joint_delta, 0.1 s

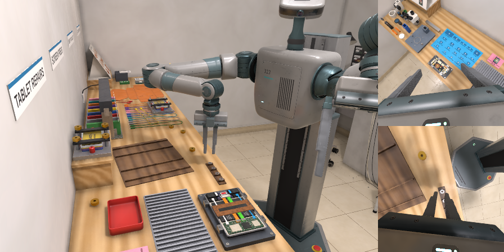R joints 84 30 -92 138 -97 91 59, 388 -98 823, 0 -1 -100, -75 67 0, 23. L joints -12 123 19 108 -84 69 -117, 576 540 1103, 41 25 -88, 52 -85 0, 128. Torso joints 607. Base. Camera 1042 697 1361, -53 -76 -39, -82 57 1

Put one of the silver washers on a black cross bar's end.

R487499491498479496497500 L500500500500500500499500 B500500500
